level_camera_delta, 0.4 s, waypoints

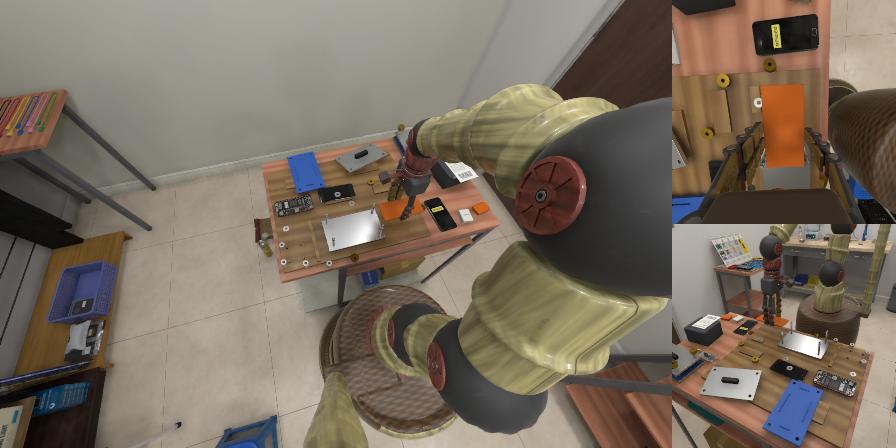R 203 646 413, 1 100 2, 25 1 -97, 63. Camera 761, 0 88 47, 100 0 0

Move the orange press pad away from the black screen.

R519534493499498498496
